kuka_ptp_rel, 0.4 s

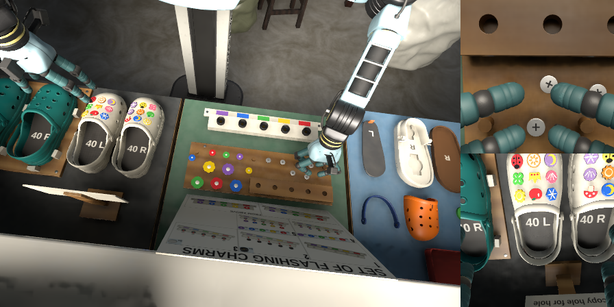R joints 106 51 -92 103 -78 98 142, 465 -210 240, 0 0 -100, 0 100 0, 112, tips 19 -66 131, 19 66 131, -19 66 131, -19 -66 131. L joints 82 82 -104 99 -104 50 -65, 487 449 22, 34 2 -94, 5 -100 0, 17, tips 19 16 109, 19 -16 109, -19 -17 109, -19 16 109. Torso joints 635. Base. Camera 735 189 710, -36 0 -93, -15 99 6

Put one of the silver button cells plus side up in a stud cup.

L: PTP_REL {A1 -0.49, A2 -0.34, A3 -0.13, A4 -0.40, A5 -0.17, A6 -0.62, A7 0.14}
